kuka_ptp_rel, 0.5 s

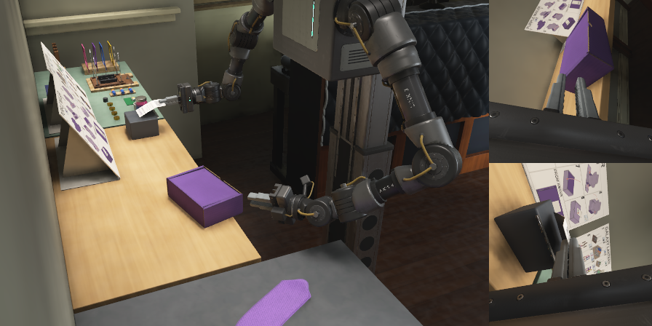R joints -2 56 -70 62 72 10 -7, 416 -587 894, 100 0 -4, 4 0 100, 0. L joints -13 42 -41 98 -2 24 -53, 349 174 869, 60 -79 -14, -32 -7 -95, 16. Torso joints 882. Base. Camera 832 1291 1650, -33 -81 -48, -92 38 -1

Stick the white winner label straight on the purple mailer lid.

R: PTP_REL {A1 -1.46, A2 2.66, A3 0.60, A4 8.45, A5 -0.58, A6 -1.40, A7 -5.40}
L: PTP_REL {A1 0.93, A2 0.07, A3 0.39, A4 2.47, A5 -1.35, A6 -4.99, A7 3.37}
L: GRIP(23.8)
